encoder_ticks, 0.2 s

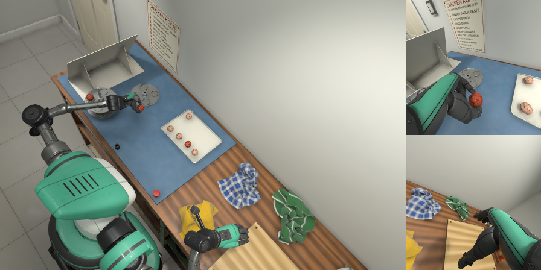R joints 107 98 -49 134 -101 98 -127, 378 -387 304, 21 -10 -97, 88 -41 24, 96, tips 15 -12 123, 21 106 124, 4 106 125, -13 107 122, -28 104 102. L joints 61 93 -39 126 62 -73 96, 503 376 163, 34 -27 -90, -64 -77 -1, 19, tips 15 -23 124, 15 -69 125, 6 -45 63, -10 -42 56, -22 -42 51. Torso joints 204. Base. Camera 67 -382 1354, 42 31 -85, 74 -66 13
3261,3167,1489,3570,894,3162,604,96,15,-12,123,21,106,124,4,106,125,-13,107,122,-28,104,102,2742,3109,1608,3477,2758,1216,3138,19,15,-23,124,15,-69,125,6,-45,63,-10,-42,56,-22,-42,51,204,0,0,2048

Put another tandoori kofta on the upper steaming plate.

3261,3167,1490,3571,894,3162,604,96,15,-12,123,21,106,124,4,106,125,-13,107,122,-28,104,102,2740,3218,1589,3523,2765,1192,3264,4,16,-34,122,17,-57,123,6,-44,63,-10,-42,56,-21,-42,51,204,0,0,2048
